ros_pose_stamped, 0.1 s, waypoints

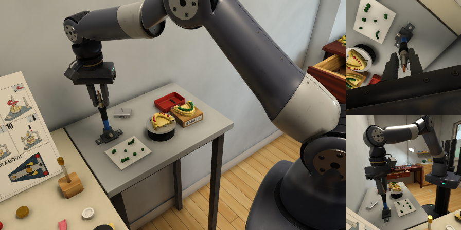R 668 -21 144, 0 0 -100, 89 45 0, 22. Base. Camera 127 452 599, 42 -68 -60, -87 -49 -5
pose: {position: {x: 0.6683, y: -0.0207, z: 0.1436}, orientation: {x: -0.524, y: -0.852, z: 0.002, w: 0.001}}
gripper: {position: 0.0223}
base: {forward: 0.0000, left: 0.0000, turn_left: 0.000}

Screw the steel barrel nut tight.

pose: {position: {x: 0.6688, y: -0.0208, z: 0.1432}, orientation: {x: -0.405, y: -0.914, z: -0.001, w: 0.002}}
gripper: {position: 0.0229}
base: {forward: -0.0010, left: 0.0000, turn_left: 0.000}
